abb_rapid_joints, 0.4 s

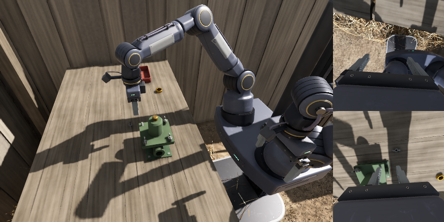R joints -6 38 12 69 -27 81 28, 556 -157 137, 0 0 -100, -10 -100 0, 44. L joints -32 -23 -6 127 -20 85 30, 220 220 173, 0 0 -100, 0 -100 0, 110. Torso joints 402. Base. Camera 607 440 641, -22 -72 -66, -96 29 0
T_ROB_R: MoveAbsJ [-5.7,38.1,12.4,68.6,-27.1,80.6,27.6], vmax, fine, tool0;
T_ROB_R: g_MoveTo 43.7;
T_ROB_L: MoveAbsJ [-31.8,-22.9,-6.3,127.0,-20.5,85.4,29.6], vmax, fine, tool0;
T_ROB_L: g_MoveTo 110.0;
Set_torso [402.2];
Set_base [0.0,0.0,0.0];

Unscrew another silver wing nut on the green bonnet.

T_ROB_R: MoveAbsJ [-16.5,33.4,14.2,75.5,-25.2,82.9,40.3], vmax, fine, tool0;
T_ROB_L: MoveAbsJ [-31.8,-22.8,-6.3,126.9,-20.5,85.4,29.6], vmax, fine, tool0;
